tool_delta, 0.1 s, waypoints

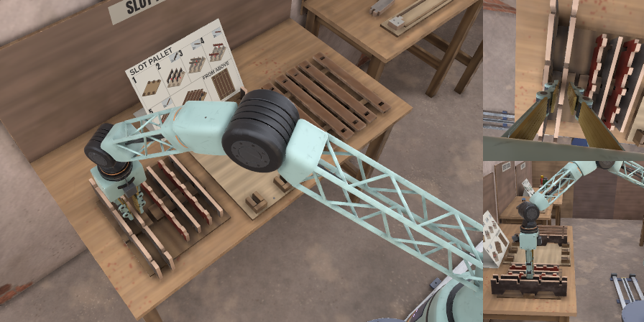R -331 1254 673, 0 100 1, 77 0 64, 24. Base. Camera 2171, 0 83 56, 100 -1 0

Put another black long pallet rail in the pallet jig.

R500500511501500499500 B500500500
